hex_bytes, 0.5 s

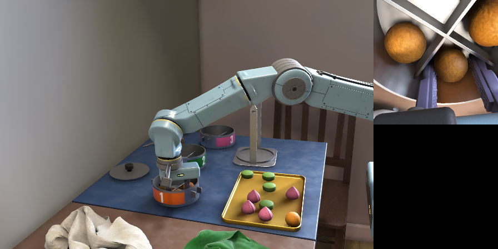R -64 537 1001, 0 100 0, 99 0 15, 37. Camera 566, -1 32 95, 100 4 0

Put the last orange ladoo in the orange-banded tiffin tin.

7FD7F56B08008008007B5
